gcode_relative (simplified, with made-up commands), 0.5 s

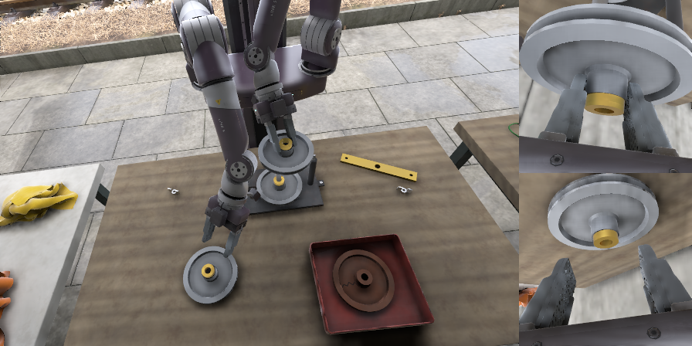R 613 -181 100, 49 -41 -77, 64 77 -1, 62. L 410 23 221, 60 19 -78, -29 96 1, 37. Base. Camera 855 -45 716, -59 -1 -81, 9 99 -8

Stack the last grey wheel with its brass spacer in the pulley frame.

T1 G91 G1 X12.3 Y-9.8 Z-21.2 A-0.2 B0.0 C-1.2 S61.6
T2 G91 G1 X-5.1 Y-17.4 Z-14.7 A0.3 B-0.1 C-1.0 S0.7
